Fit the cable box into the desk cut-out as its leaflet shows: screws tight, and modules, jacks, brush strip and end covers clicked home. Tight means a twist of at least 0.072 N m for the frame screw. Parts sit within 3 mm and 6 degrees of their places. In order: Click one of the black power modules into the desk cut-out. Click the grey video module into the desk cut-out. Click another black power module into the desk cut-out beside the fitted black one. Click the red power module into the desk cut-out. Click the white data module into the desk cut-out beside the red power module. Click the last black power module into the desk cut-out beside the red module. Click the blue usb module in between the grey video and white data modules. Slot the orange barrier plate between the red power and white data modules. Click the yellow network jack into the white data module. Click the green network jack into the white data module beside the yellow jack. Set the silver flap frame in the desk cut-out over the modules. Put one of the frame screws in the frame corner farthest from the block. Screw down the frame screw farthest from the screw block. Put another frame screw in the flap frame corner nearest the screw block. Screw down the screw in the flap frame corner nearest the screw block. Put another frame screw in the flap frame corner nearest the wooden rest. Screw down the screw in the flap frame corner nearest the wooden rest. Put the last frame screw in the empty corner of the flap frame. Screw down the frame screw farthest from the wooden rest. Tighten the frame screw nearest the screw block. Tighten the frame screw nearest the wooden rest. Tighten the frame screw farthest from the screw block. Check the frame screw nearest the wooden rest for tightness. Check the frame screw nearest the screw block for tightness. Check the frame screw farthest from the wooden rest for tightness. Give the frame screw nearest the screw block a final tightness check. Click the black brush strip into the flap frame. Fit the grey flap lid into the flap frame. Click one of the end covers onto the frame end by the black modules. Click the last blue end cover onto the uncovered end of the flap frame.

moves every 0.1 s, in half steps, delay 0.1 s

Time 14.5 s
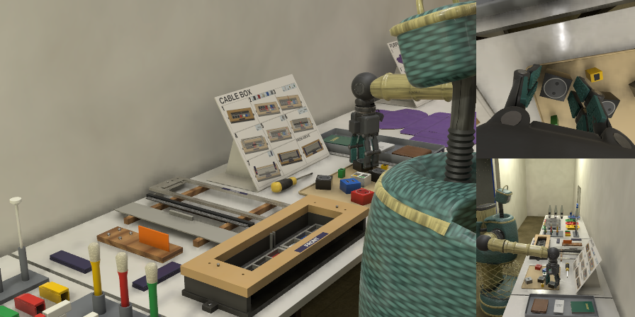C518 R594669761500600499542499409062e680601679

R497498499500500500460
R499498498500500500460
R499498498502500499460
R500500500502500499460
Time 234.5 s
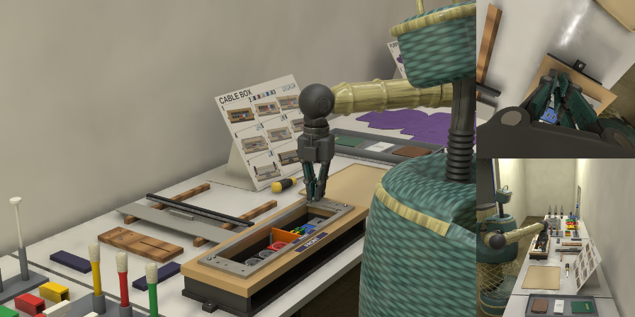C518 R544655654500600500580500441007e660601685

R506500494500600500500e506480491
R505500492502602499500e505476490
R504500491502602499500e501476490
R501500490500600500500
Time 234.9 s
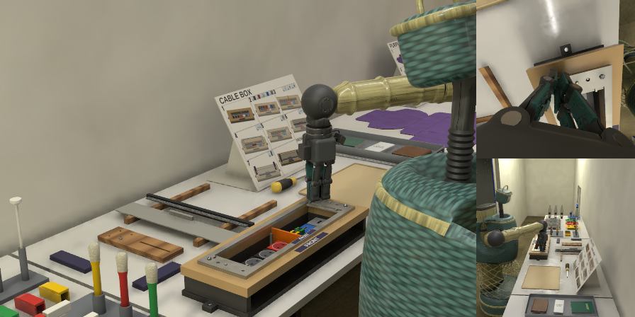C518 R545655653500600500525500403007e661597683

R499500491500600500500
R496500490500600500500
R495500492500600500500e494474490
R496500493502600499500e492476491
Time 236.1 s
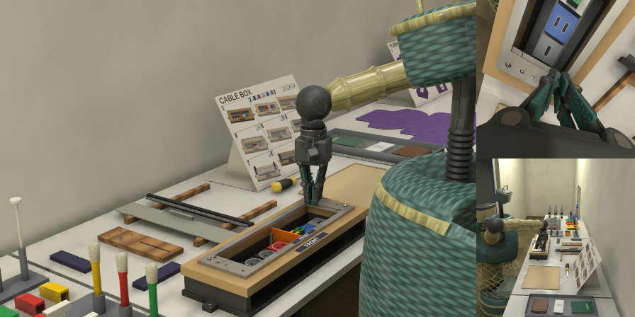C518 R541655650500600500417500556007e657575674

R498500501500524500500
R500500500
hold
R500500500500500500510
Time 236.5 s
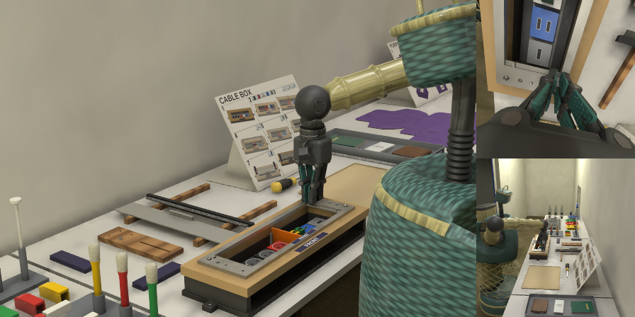C518 R541655650500600500424500565007e656574673

R500500500500498500500
R500500500500490500500
R502498499500456500500
R505492497500418500500
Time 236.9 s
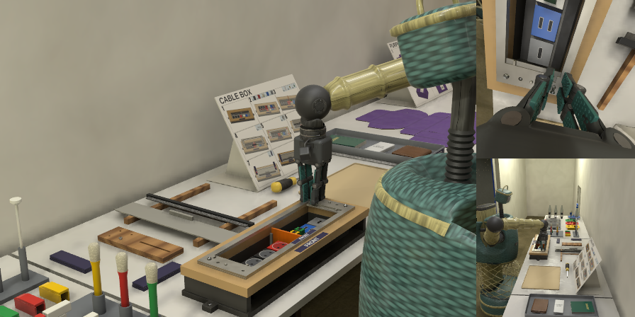C518 R541655650500600500419500559018e657574673

R507490496500400500500e510536520
R508494497498396501500
R510498501498396501500
R510498501500394500500
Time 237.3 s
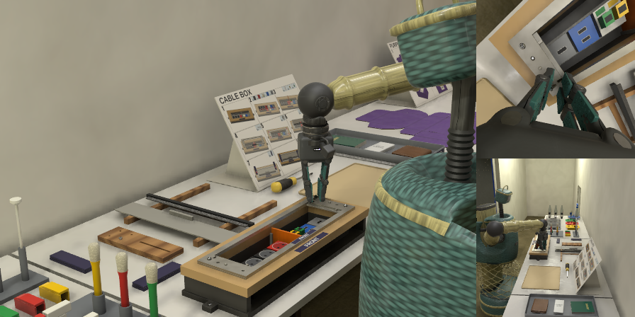C518 R543653650500600500403500478018e660582677

R507498503500396500500e508536516
R505500504500398500500
R506502506497398499500
R504500507499400498500
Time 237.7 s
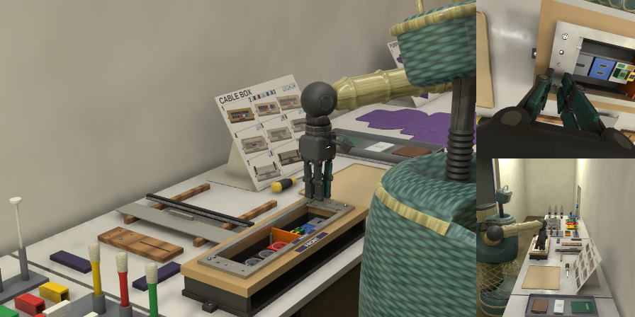C518 R545653651500600500447500415018e661589680

R503500508500400500500e503532512
R501500509498400501500e501536513
R498502508498400501500e500530512
R497500507500400500500
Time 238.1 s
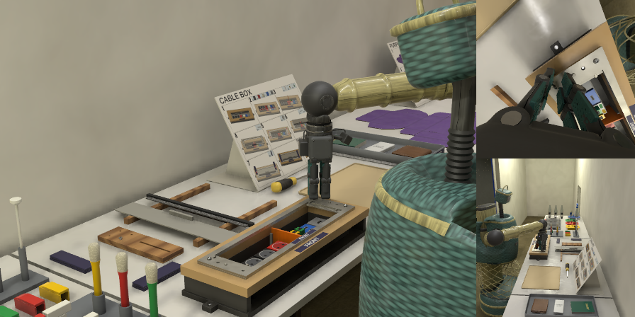C518 R545653653500600500511500401018e661595682

R494498506500400500500
R494500506498398501500e493526511
R494500506498398501500e493528511
R493500504500400500500e490524511
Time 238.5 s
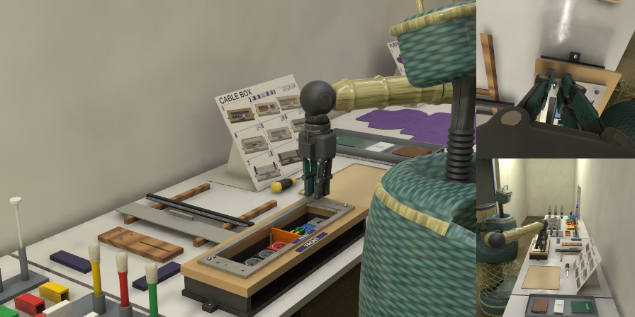C518 R544653654500600500583500445018e660601685

R491500501500400500500
R489502502500400500500
R490504499500400500500
R491504496500396500500e488524510
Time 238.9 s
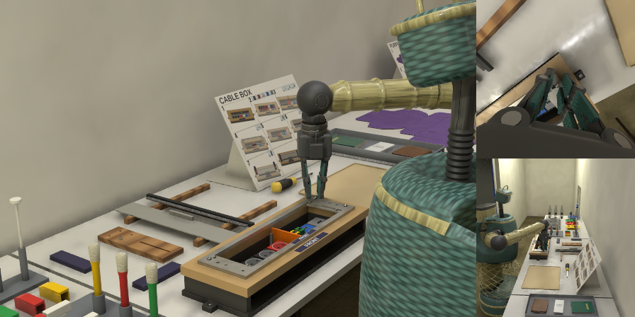C518 R542653655500600500598500518018e657605687

R491504496498396501500e485528510
R492504495498396501500e486524509
R493504493500394500500e486522509
R495502492500394500500
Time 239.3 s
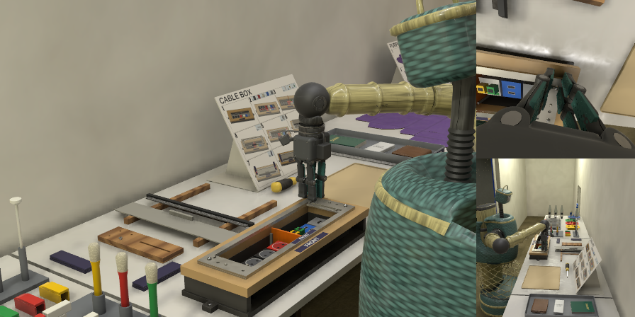C518 R540654654500600500555500583018e654611689

R496502490500400500500
R498502494500436500500
R498506497500476500500
R499506498
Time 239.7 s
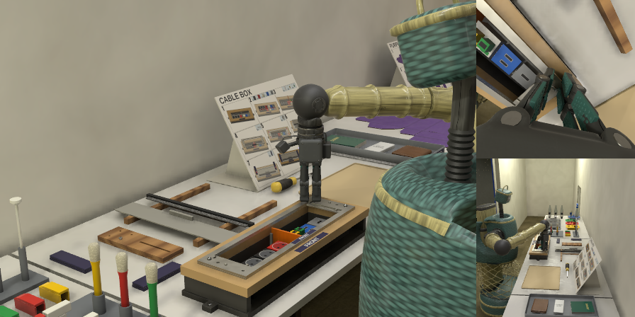C518 R540655652500600500509500600018e653613690

hold
hold
R500502500
R500498500499502498491
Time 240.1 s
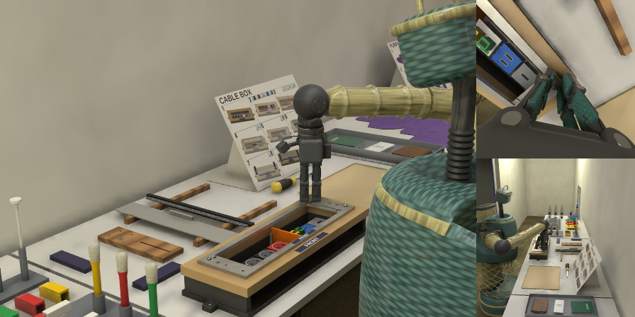C518 R540655652500600500509500600018e653613690

R500498500499504498483
R500498500500512500500
R500500504502548499500
R502500506502586499500e508490497
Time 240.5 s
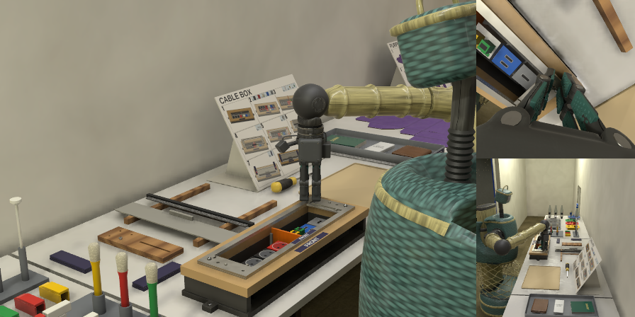C518 R540655653500600500518500598015e653612690

R504498507500602500500
R507498507500604500500
R506498506502604499500
R507500503502604499500e512482493
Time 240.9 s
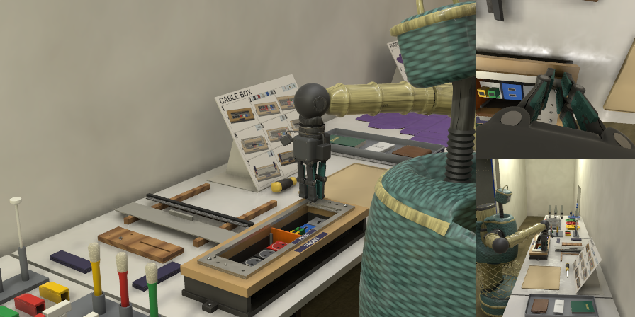C518 R541655654500600500581500558015e656609688

R508500502502604499500
R510500501500602500500e511482491
R508500497500600500500e512486493
R507500496502600499500e510484494
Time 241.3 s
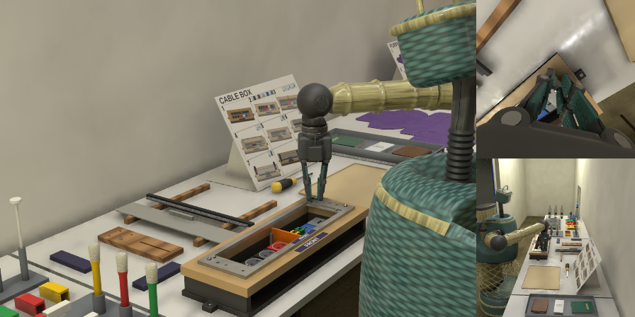C518 R543655655500600500596500474015e659604686

R508500495502600499500e509480492
R507498493502600499500e511478491
R505500492500600500500e508478490
R502500492500600500500e506478491
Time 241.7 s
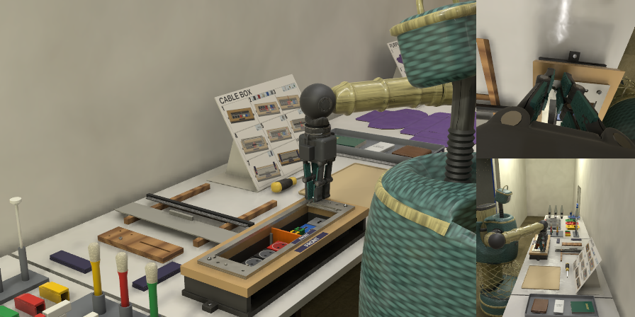C518 R544655653500600500551500414015e661599684

R502500492502600499500
R502500492502600499500
R499500491500600500500e501478490
R496500490500600500500e499478491
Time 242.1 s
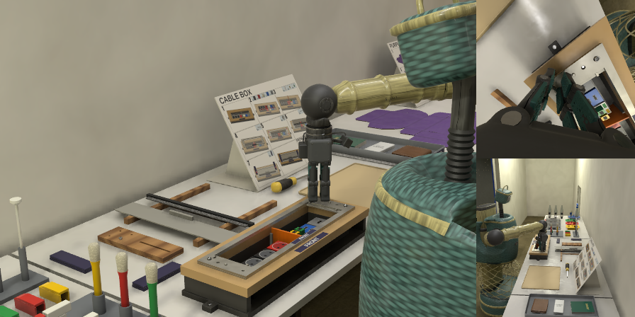C518 R545655652500600500487500401015e661594682

R496500490502600499500e496474490
R495500492502602499500e494470490
R492500495500602500500e493470488
R492500495500600500500e493470488
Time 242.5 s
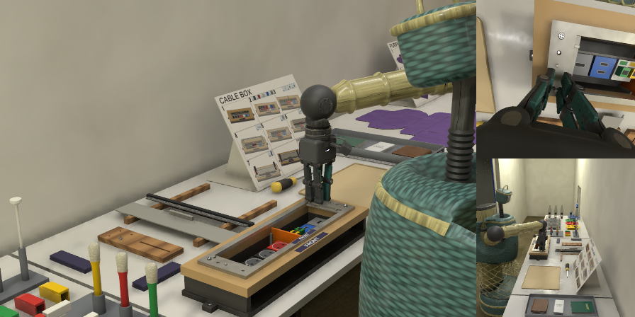C518 R544655650500600500416500446015e660587680

R491500496502600499500e491468486
R492500498502602499500e490466485
R491500501500604500500
R492500503500604500500
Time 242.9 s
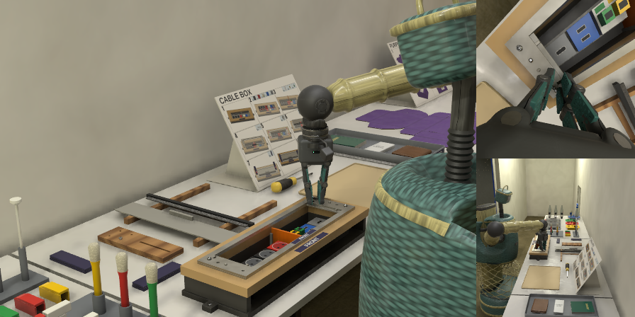C518 R542655650500600500401500512015e658582677

R490500504502600499500e490468485
R495500503502566499500
R498500501
R500500500500504500500
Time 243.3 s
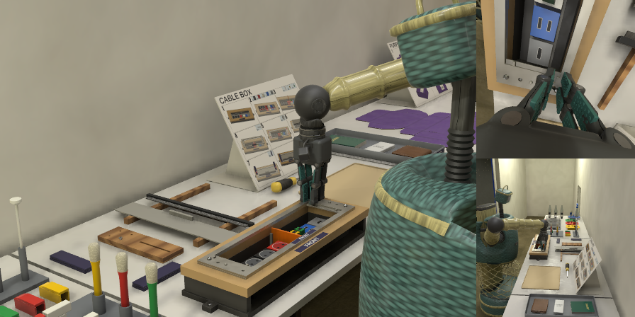C518 R541655650500600500424500565015e656575674

hold
hold
R499500498500496500510
R499498498500488500500
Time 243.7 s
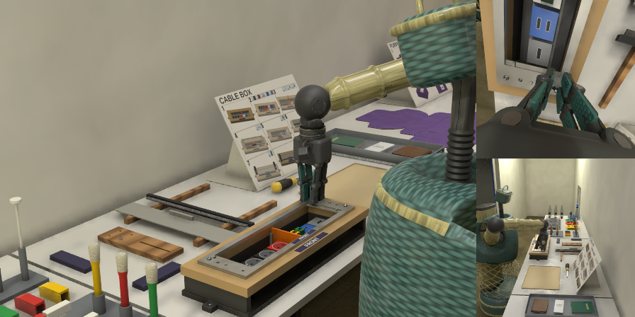C518 R541655650500600500423500564018e656575674

R503496498500452500500
R507492496500414500500
R508492497498398501500e512536519
R508496497498396501492e512540519
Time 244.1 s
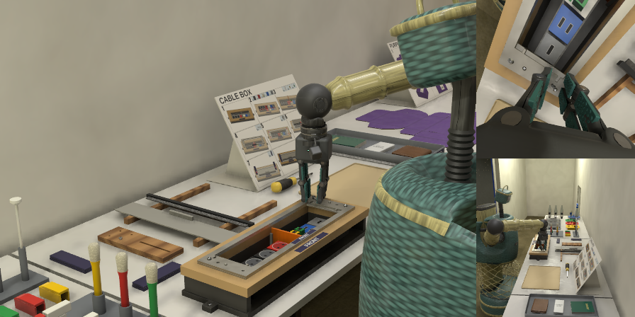C518 R542653650500600500403500524026e657577675

R510500501498398501500e512538516
R508498502500400500500e510534515
R507498503500400500500
R505500504500400500500
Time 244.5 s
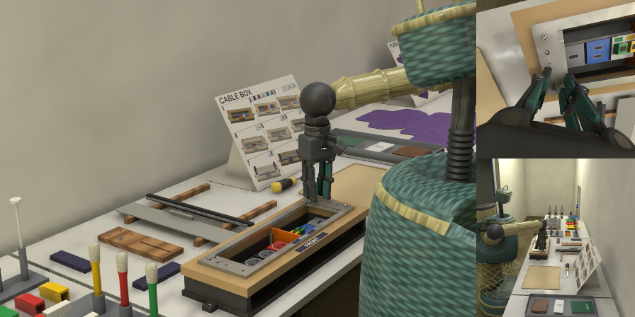C518 R544653650500600500414500449021e660586679

R506502506500400500500
R504500507498400501500e506534513
R503500508497398499500e504536514
R501500509500400500500e500530512
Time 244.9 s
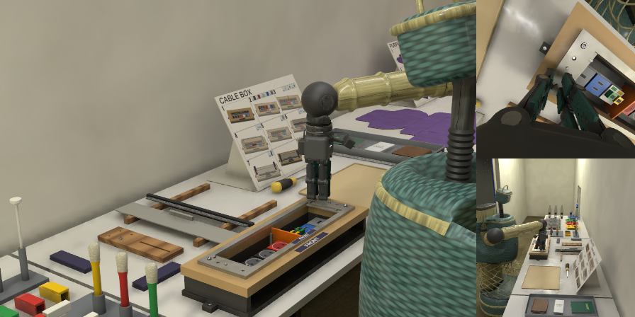C518 R545653652500600500483500401018e661594682

R497500507500400500500e498526511
R497500507500400500500
R495502508498400501500
R495500508498400501500
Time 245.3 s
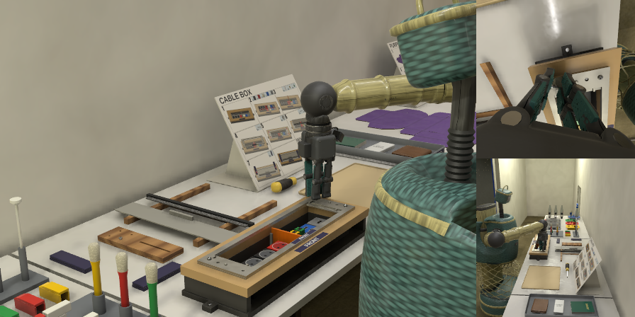C518 R544653653500600500548500412018e661598684

R494500506500400500500e490526511
R490498504500400500500
R491500501500398500500
R491502501500400500500
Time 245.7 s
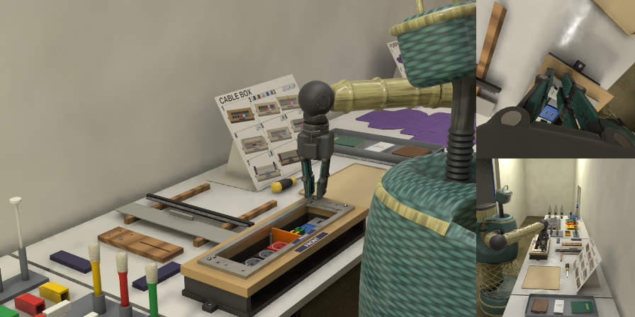C518 R543653655500600500598500480018e659604686

R490504499500400500500e488524510
R489504498500396500500e486526511
R492504495500396500500e488526510
R493502493498396501500
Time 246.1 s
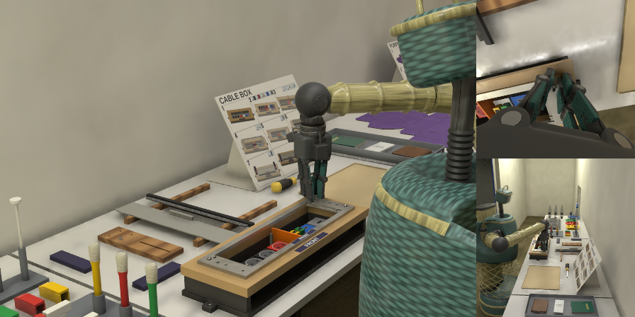C518 R541654654500600500584500555018e656609688

R493504493498394501500
R493502493500396500500
R497500492500400500483e487518506
R498500494500438500500
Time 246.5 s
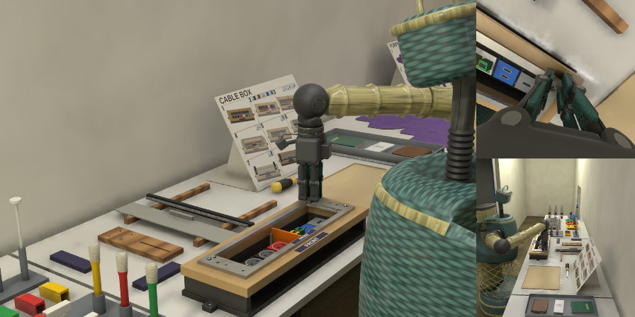C518 R540654653500600500519500598014e653613690

R499502498500486500500
R500506500500498500508
hold
hold
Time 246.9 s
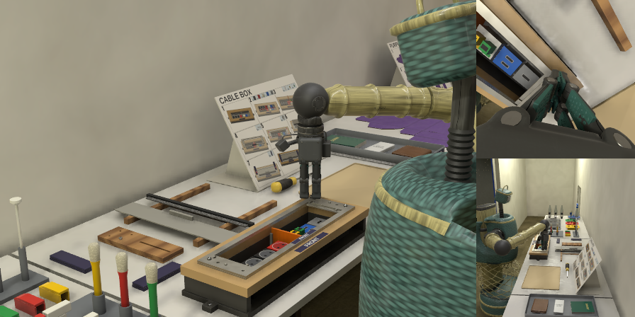C518 R540654652500600500514500599006e653613690

hold
hold
R500500500500500500500
hold
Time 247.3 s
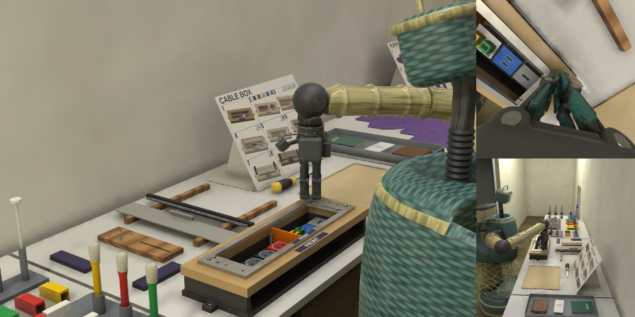C518 R540654652500600500513500599006e653613690

hold
hold
R500500500500500500500
hold
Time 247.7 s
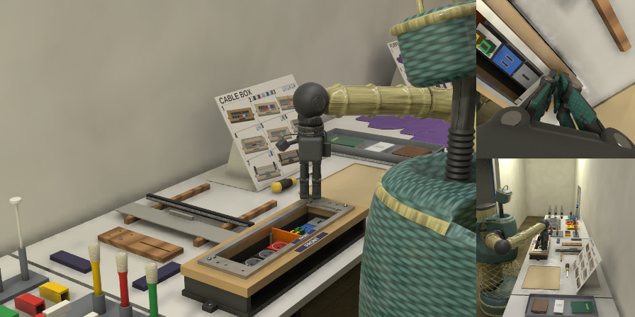C518 R540654653500600500513500599006e653613690

hold
hold
R499502498500500500511
R499504498500498500500
